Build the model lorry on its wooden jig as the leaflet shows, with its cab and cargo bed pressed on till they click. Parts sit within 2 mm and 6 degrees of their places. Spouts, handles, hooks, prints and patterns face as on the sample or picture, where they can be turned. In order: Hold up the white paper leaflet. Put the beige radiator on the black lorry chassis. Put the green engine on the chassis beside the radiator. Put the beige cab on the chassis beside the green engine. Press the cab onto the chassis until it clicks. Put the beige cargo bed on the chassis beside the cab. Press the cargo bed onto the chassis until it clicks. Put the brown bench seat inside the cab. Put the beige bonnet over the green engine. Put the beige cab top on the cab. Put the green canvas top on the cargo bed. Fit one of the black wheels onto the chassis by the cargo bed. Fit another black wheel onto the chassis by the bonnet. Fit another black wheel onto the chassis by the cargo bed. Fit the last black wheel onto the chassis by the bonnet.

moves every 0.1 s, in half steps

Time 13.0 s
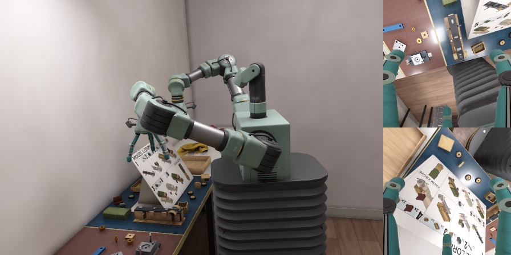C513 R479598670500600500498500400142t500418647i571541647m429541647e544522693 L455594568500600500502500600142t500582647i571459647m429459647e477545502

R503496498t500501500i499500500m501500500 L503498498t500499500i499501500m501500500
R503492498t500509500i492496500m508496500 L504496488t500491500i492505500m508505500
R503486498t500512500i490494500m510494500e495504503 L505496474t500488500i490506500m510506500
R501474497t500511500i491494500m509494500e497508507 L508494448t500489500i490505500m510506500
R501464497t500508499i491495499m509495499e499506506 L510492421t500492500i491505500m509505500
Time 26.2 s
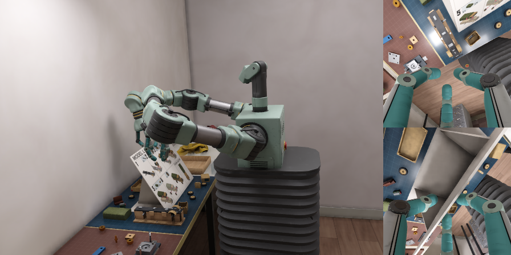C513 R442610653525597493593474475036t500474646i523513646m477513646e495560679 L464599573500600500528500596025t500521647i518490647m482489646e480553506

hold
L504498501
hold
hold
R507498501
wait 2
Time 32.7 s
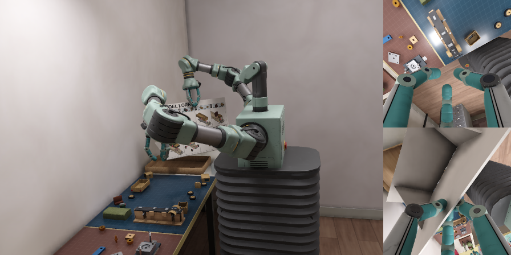C513 R497575735511597476543474414000t500492646i505505646m495505646e557541736 L464599574500600500528500596025t500521647i518490647m482489646e480553506

R521484545501508499500
R516486532501506499500
hold
hold
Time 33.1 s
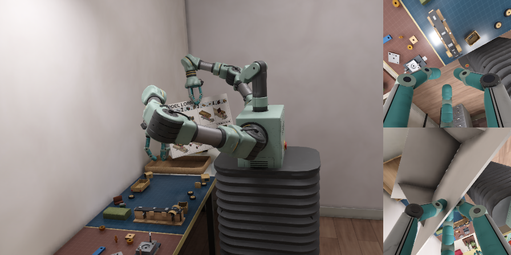C513 R500574742511597476540474412000t500492646i505505646m495505646e558539735 L464599574500600500528500596025t500521647i518490647m482489646e480553506

hold
hold
hold
hold
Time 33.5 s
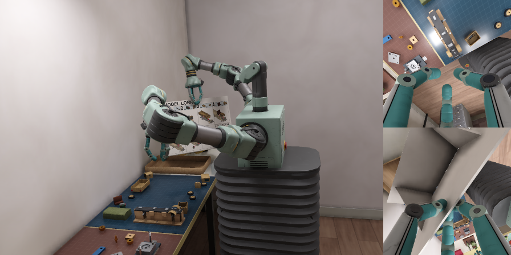C513 R500574742511597476539474412000t500492646i505505646m495505646e558539735 L464599574500600500528500596025t500521647i518490647m482489646e480553506

hold
R501492493
R500492492
R498492490
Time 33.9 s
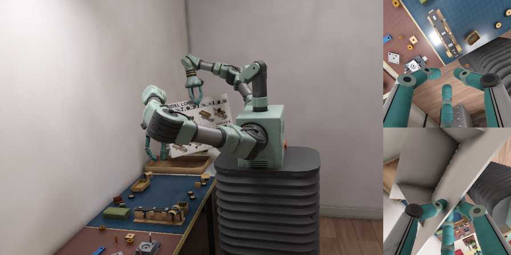C513 R500574742511597476540474412000t500492646i505505646m495505646e558539735 L464599574500600500528500596025t500521647i518490647m482489646e480553506

hold
R501494493
hold
hold
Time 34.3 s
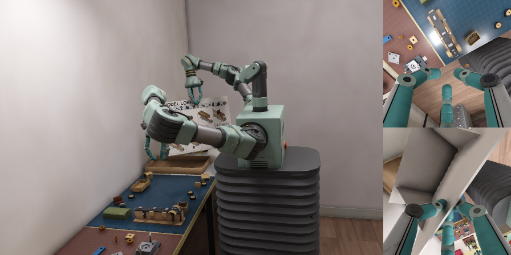C513 R500574741511597476540474412000t500492646i505505646m495505646e558539735 L464599574500600500528500596025t500521647i518490647m482489646e480553506

hold
L506510508
L510524521
L518544545
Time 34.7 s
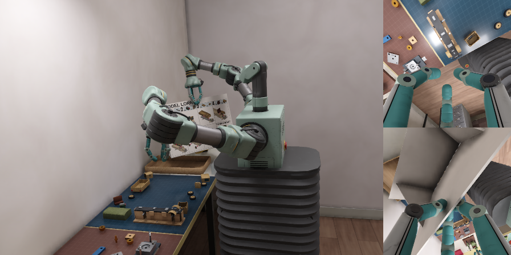C513 R500574741511597477540474412000t500492646i505505646m495505646e558539735 L464600575500600500528500596025t500521647i518490647m482489646e480553507

L527560564
L535574588
L544582605
L550584619
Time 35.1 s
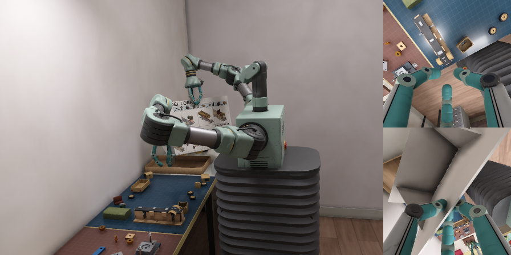C513 R500574741511597476540474412000t500492646i505505646m495505646e558539735 L469611587500600499528501596025t500521647i518490647m482489646e472558518

L555584626
L557582629503498500500
L557580629
L557578629
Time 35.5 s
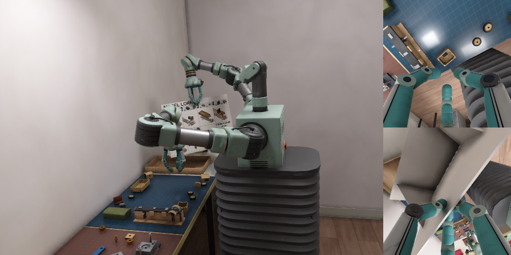C513 R500574741511597476540474412000t500492646i505505646m495505646e558539735 L477624608500600499527501596025t500521647i518490647m482489646e462565539

L556576630
L555576631
L555576631
L555578631
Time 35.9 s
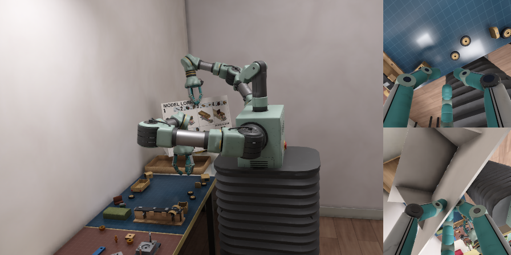C513 R500574741511597476540474412000t500492646i505505646m495505646e558539735 L484635626500600500527500596025t500521647i518490647m482489646e460573564

L555578629
L550576622501498501500
L544572613
L537566595
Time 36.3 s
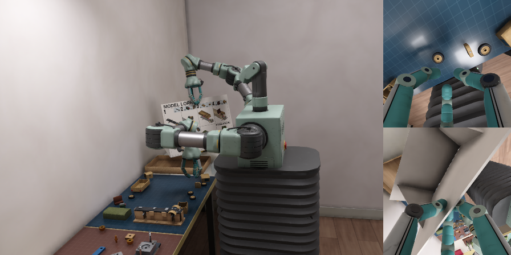C513 R500574741511597476540474412000t500492646i505505646m495505646e558539735 L493649649500600499526501597025t500521647i518490647m482489646e463582586

L528558576
L517548552
L509536531
L505522515
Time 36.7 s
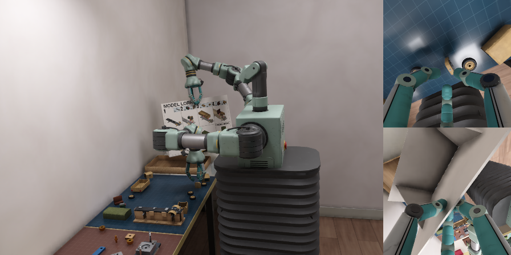C513 R500574741511597476540474412000t500492646i505505646m495505646e558539735 L496658660500600499526501597025t500521647i518490647m482489646e468588596

hold
L503502500
hold
hold
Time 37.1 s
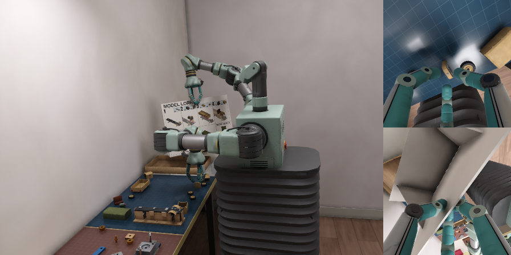C513 R500574741511597476540474412000t500492646i505505646m495505646e558539735 L496660661500600500526500597025t500521647i518490647m482489646e468589597

hold
hold
hold
L501496496
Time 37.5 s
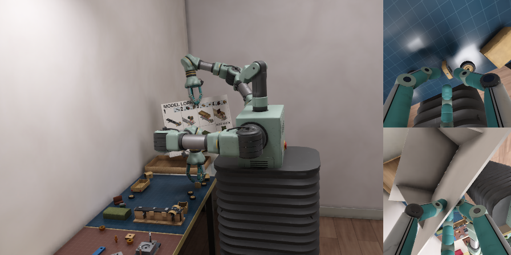C513 R500574741511597476540474412000t500492646i505505646m495505646e558539735 L496660661500600500526500597025t500521647i518490647m482489646e468589597

hold
hold
L501508493
L500520492
